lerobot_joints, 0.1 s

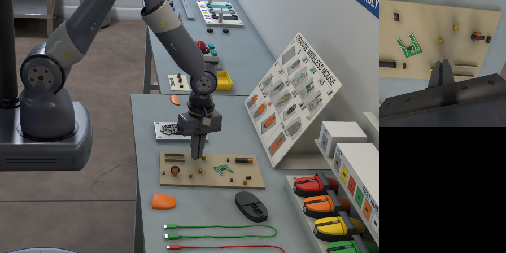R joints 9 42 100 0 38 64, 462 -65 843, 0 0 -100, -96 -29 0, 4. Torso joints 503. Base. Camera 176 -1511 1697, 16 87 -46, 99 -14 8
{"j1.pos": 9.2, "j2.pos": 42.0, "j3.pos": 99.6, "j4.pos": -0.3, "j5.pos": 38.3, "j6.pos": 64.0, "grip.pos": 4, "t1.pos": 502.7, "forward.pos": 0.0, "left.pos": 0.0, "turn_left.pos": 0.0}

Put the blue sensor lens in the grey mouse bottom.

{"j1.pos": 6.1, "j2.pos": 39.1, "j3.pos": 100.7, "j4.pos": -1.1, "j5.pos": 39.2, "j6.pos": 59.0, "grip.pos": 0, "t1.pos": 502.7, "forward.pos": -0.1, "left.pos": 0.0, "turn_left.pos": 0.0}
